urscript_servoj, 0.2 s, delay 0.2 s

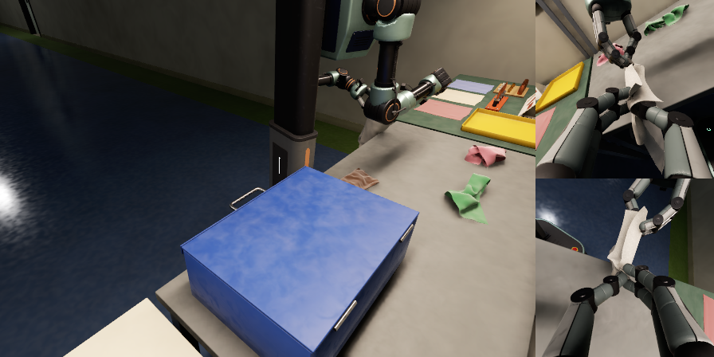R joints -1 0 107 44 -100 -29, 412 -82 959, 2 67 -74, 77 46 44, 0, tips 0 -5 145, 12 5 149, -12 4 147. L joints -12 -2 102 65 -76 -26, 405 22 956, 25 -89 -39, -87 -3 -48, 0, tips 0 15 142, 12 3 144, -12 5 144. Torso joints 849. Base. Camera -818 -921 1458, 46 71 -54, 84 -54 0
servoj([-0.0225, 0.0078, 1.8639, 0.7604, -1.7439, -0.5101]) # right
rq_move(255) # right
set_thumb([0.000, -0.005, 0.145]) # right
set_index([0.012, 0.005, 0.149]) # right
set_middle([-0.012, 0.004, 0.147]) # right
servoj([-0.2171, -0.0279, 1.7827, 1.1351, -1.3231, -0.4539]) # left
rq_move(255) # left
set_thumb([0.000, 0.015, 0.142]) # left
set_index([0.012, 0.003, 0.144]) # left
set_middle([-0.012, 0.005, 0.144]) # left
set_torso([0.849])
set_base([0.000, 0.000, 0.0000])

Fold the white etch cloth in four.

servoj([-0.0951, -0.0008, 1.9695, 0.8127, -1.7495, -0.2180]) # right
set_thumb([0.000, 0.009, 0.139]) # right
set_index([0.012, -0.011, 0.141]) # right
set_middle([-0.012, -0.008, 0.141]) # right
servoj([-0.2340, -0.0019, 1.9183, 1.0610, -1.4461, -0.1914]) # left
set_thumb([0.000, -0.007, 0.131]) # left
set_index([0.012, 0.022, 0.133]) # left
set_middle([-0.012, 0.021, 0.133]) # left
set_base([0.000, 0.000, 0.0005])
